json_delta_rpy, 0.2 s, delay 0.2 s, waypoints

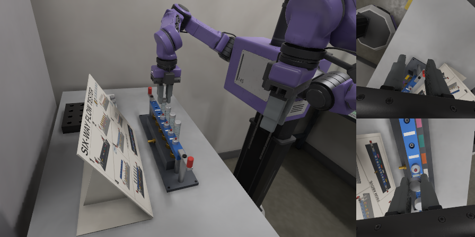R 484 -55 197, 0 0 -100, -100 8 0, 20. L 398 330 327, 0 0 -100, 95 31 0, 36. Base. Camera 749 561 534, -40 -75 -53, -90 42 10

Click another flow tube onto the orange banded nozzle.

{"right": {"position": {"x": 0.0, "y": 0.0, "z": -10.0}, "rotation": {"roll": 0.4, "pitch": 0.2, "yaw": -0.7}, "grip": 0.01}, "left": {"position": {"x": 0.1, "y": -0.9, "z": -0.4}, "rotation": {"roll": 0.0, "pitch": -0.1, "yaw": -0.5}}}
